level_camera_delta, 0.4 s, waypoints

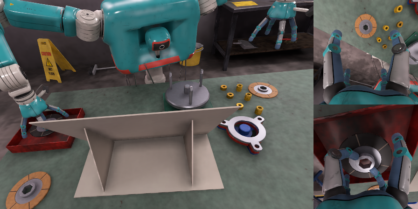R -465 445 447, 0 100 1, 63 1 -78, 37, tips 0 -28 111, 76 0 121, 0 22 111, -77 0 122. L 423 265 661, 0 100 1, -22 1 -98, 126, tips 0 72 123, 72 0 124, 0 -72 123, -73 0 123. Base. Camera 490, -6 64 76, 100 9 0

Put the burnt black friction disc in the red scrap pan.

R500536502500500500485t500508496i500500500m500489494r500500500 L500500500t500500500i500500501m500500500r500500500 B500500500
